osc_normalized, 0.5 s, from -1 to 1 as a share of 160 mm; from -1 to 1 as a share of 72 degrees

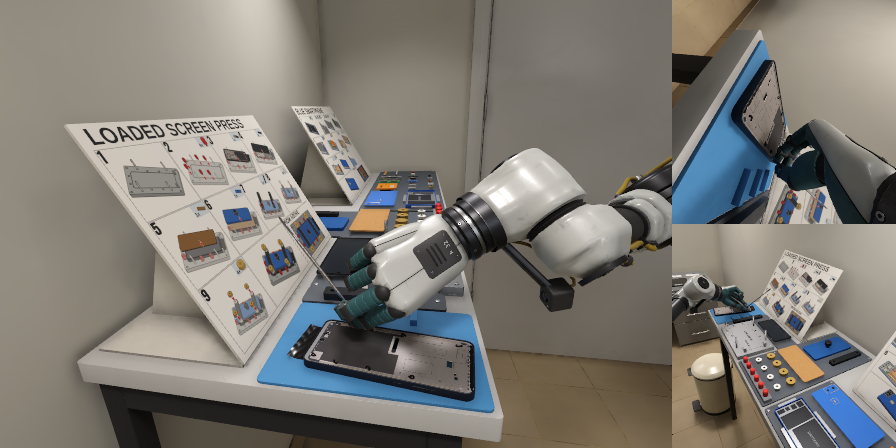R 531 -542 24, 29 -76 -59, 94 35 0, 0, tips 15 41 124, 23 52 125, 6 52 124, -10 43 56, -22 42 51. Base. Camera 731 -255 240, -51 -80 -31, -83 55 -6

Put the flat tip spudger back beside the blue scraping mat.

[0.040, -0.001, 0.056, 0.000, 0.000, 0.000, 1.00, 0.000, 0.000, 0.000, 0.000, 0.000, 0.000, 0.000, 0.000, 0.000, 0.000, 0.000, 0.000, 0.000, 0.000, 0.000, 0.000, 0.000, 0.000]
